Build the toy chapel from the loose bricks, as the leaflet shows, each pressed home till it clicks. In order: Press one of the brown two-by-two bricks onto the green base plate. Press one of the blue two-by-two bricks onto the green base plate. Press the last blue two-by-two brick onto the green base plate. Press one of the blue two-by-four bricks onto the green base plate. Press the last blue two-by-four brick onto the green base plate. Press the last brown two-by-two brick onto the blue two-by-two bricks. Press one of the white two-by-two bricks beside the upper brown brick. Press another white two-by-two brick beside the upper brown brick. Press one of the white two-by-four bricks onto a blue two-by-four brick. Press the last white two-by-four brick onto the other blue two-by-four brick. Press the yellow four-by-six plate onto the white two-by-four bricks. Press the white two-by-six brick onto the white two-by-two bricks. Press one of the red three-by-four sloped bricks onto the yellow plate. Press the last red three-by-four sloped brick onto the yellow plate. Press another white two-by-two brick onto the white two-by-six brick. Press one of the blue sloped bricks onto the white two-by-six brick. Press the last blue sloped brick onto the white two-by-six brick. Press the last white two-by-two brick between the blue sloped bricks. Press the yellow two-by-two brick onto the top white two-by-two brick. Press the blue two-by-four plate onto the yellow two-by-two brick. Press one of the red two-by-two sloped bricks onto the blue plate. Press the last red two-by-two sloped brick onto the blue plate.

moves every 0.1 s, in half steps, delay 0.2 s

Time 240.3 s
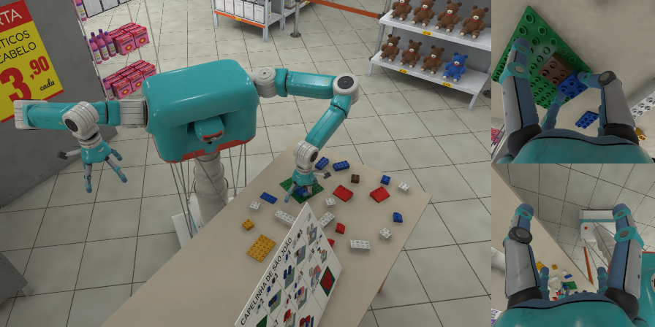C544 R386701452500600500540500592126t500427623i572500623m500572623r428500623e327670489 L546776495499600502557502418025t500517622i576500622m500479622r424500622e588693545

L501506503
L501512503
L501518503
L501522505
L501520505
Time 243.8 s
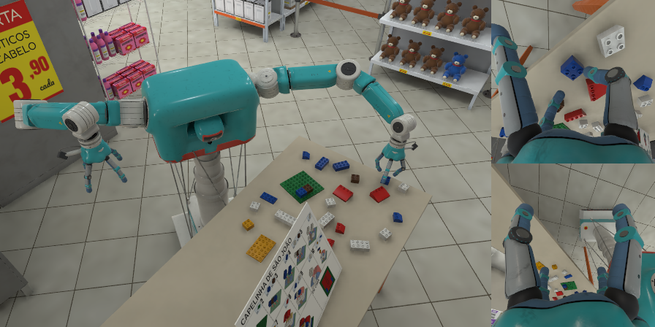C544 R386701452500600500540500592126t500427623i572500623m500572623r428500623e327670489 L634770512491598485588500452043t500528623i593500611m500472623r404500608e594694573

hold
L497508498501502498500i502500498
L494518494
L496528495500502500500i502500498
L498530499i502500498
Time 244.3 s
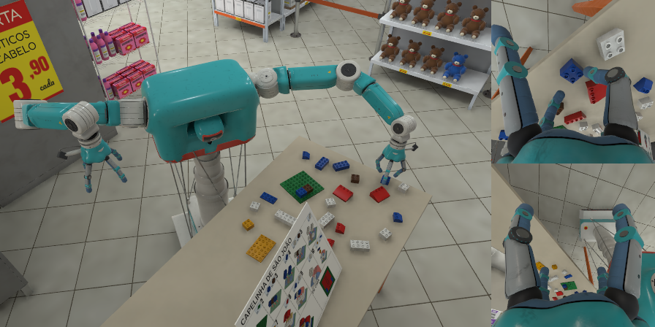C544 R386701452500600500540500592126t500427623i572500623m500572623r428500623e327670489 L634770512492598485587500451043t500528623i592500612m500472623r404500608e594695573

L500526500i502500498
L499518502t500496500i505500496m500504500
L497510501t500495500
L498504499m500504500
L500500500t500495500m500504500
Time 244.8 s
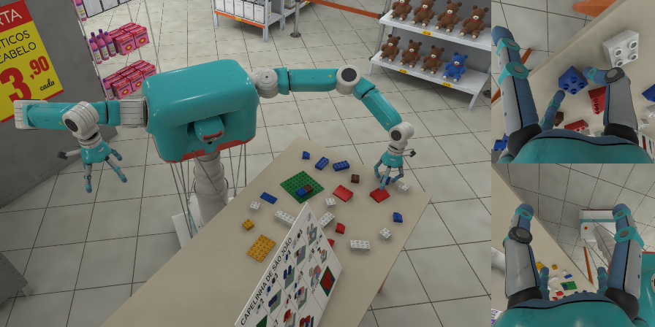C544 R386701452500600500540500592126t500427623i572500623m500572623r428500623e327670489 L634778511492599485587500450040t500527623i592500612m500473623r404500608e595698571

Lt500495500m500504500
Lt500495500m500504500
L499494502t500495500m500505500
L496482502t500495498m500508497r501500501
L490466501500502500500t500485492i498500502m500523488r504500504
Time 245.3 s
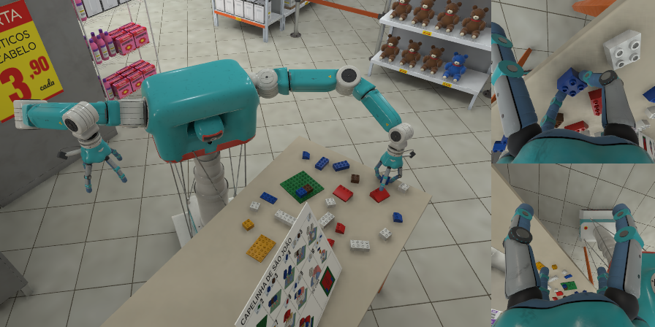C544 R386701452500600500540500592126t500427623i572500623m500572623r428500623e327670489 L634779511492598485587500450029t500520623i596500609m500477623r404500608e595699570

L468448499500506500500t500477484i495500504m500534476r505500504
L443440498500510500500t500475483i493500506m500536474r505500504
L414454495500516500500t500475484m500536474r505500504e494456536
L392478493500518500500i495500504r505500504
L381492491500520500500t500476485i495500504r506500504
